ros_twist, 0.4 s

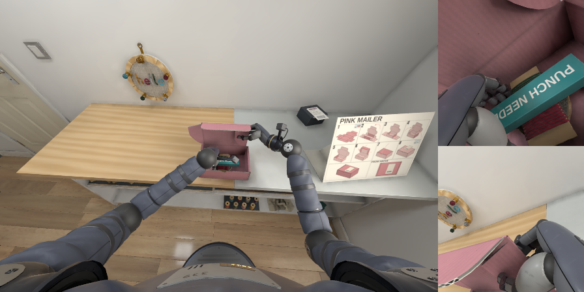R 597 -95 160, 14 93 -34, 99 -15 1, 10, tips 16 27 123, 21 50 123, 4 53 123, -13 52 122, -27 54 109. L 531 21 16, 1 -1 -100, -100 6 -2, 84, tips 13 4 124, 21 -95 126, 4 -95 125, -13 -97 122, -27 -97 106. Base. Head 0 50. Camera 126 0 633, 64 0 -77, 0 -100 0

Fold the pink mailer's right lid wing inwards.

right_twist: {linear: {x: 0.001, y: -0.001, z: -0.001}, angular: {x: 0.00, y: 0.00, z: 0.00}}
right_gripper: {position: 0.000}
right_thumb: {thumb_x: -0.001, thumb_y: 0.013, thumb_z: -0.001}
right_index: {index_x: -0.002, index_y: -0.023, index_z: -0.003}
right_middle: {middle_x: -0.001, middle_y: -0.017, middle_z: 0.000}
right_ring: {ring_x: 0.002, ring_y: -0.006, ring_z: -0.003}
right_little: {little_x: 0.000, little_y: 0.000, little_z: 0.000}
left_twist: {linear: {x: 0.000, y: 0.000, z: 0.000}, angular: {x: 0.00, y: 0.00, z: 0.00}}
left_gripper: {position: 0.082}
left_thumb: {thumb_x: 0.000, thumb_y: 0.000, thumb_z: 0.000}
left_index: {index_x: 0.000, index_y: 0.000, index_z: 0.000}
left_middle: {middle_x: 0.000, middle_y: 0.000, middle_z: 0.000}
left_ring: {ring_x: 0.000, ring_y: 0.000, ring_z: 0.000}
left_little: {little_x: 0.000, little_y: 0.000, little_z: 0.000}
cmd_vel: {linear: {x: 0.000, y: 0.000}, angular: {z: 0.000}}
head: {pan: 0.00, tilt: 0.00}
